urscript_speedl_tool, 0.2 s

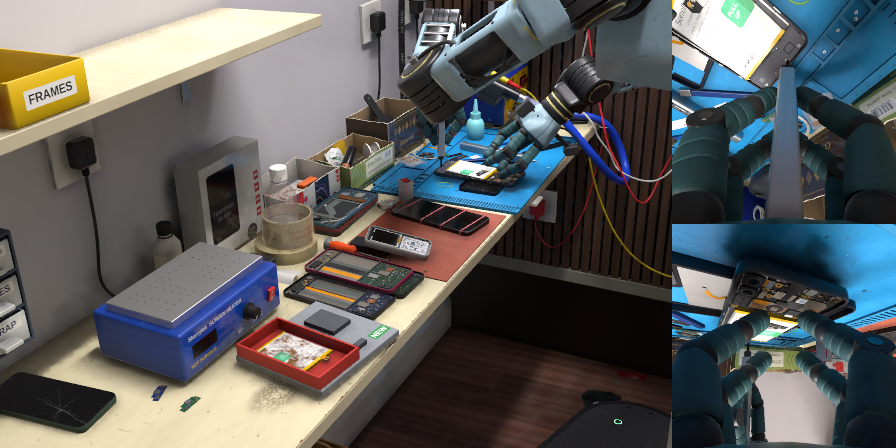R 273 601 1542, -71 70 6, -7 2 -100, 20, tips 19 -18 131, 19 18 131, -19 18 131, -19 -18 131. L 173 565 1623, 0 98 19, -99 2 -10, 7, tips 19 13 131, 19 -10 131, -19 -4 129, -19 6 130. Base. Camera 645, -2 42 91, 100 5 0

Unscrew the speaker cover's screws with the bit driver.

speedl(in_tool([0.000, 0.000, 0.000, 0.00, 0.00, 0.00]), a=5) # right
rq_move(200) # right
set_thumb([0.000, 0.000, 0.000]) # right
set_index([0.000, 0.000, 0.000]) # right
set_middle([0.000, 0.000, 0.000]) # right
set_ring([0.000, 0.000, 0.000]) # right
speedl(in_tool([0.004, 0.035, -0.002, -0.29, -0.04, -1.56]), a=5) # left
rq_move(255) # left
set_thumb([0.000, 0.000, 0.000]) # left
set_index([0.000, 0.000, 0.000]) # left
set_middle([0.000, 0.000, 0.000]) # left
set_ring([0.000, 0.000, 0.000]) # left
set_base([0.000, 0.000, 0.00])
